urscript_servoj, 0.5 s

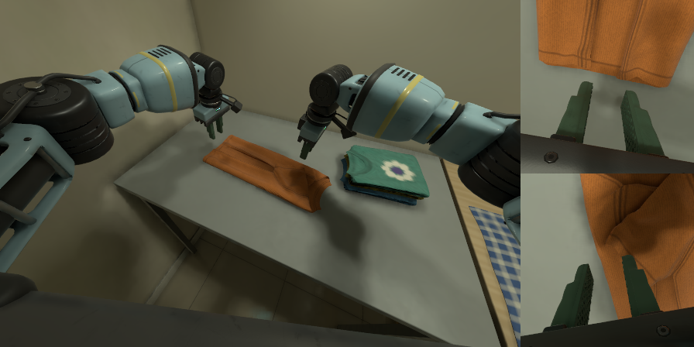R joints 121 18 -90 68 88 -85 -12, 635 -96 889, 9 5 -99, -88 46 -6, 30. L joints 127 16 -105 46 95 -82 -88, 707 216 887, 12 11 -99, -89 46 -5, 30. Torso joints 357. Base. Head 6 49. Camera 209 8 1255, 66 7 -75, 10 -99 0
servoj([2.1160, 0.3096, -1.5646, 1.1933, 1.5402, -1.4895, -0.2046]) # right
rq_move(186) # right
servoj([2.2090, 0.2768, -1.8292, 0.7987, 1.6539, -1.4277, -1.5304]) # left
rq_move(186) # left
set_torso([0.357])
set_base([0.000, 0.000, 0.0000])
set_head([0.1003, 0.8513])

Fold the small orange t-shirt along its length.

servoj([2.1394, 0.3086, -1.5862, 1.1943, 1.5669, -1.4842, -0.2031]) # right
servoj([2.2164, 0.2766, -1.8273, 0.7980, 1.6558, -1.4361, -1.5325]) # left
set_torso([0.356])
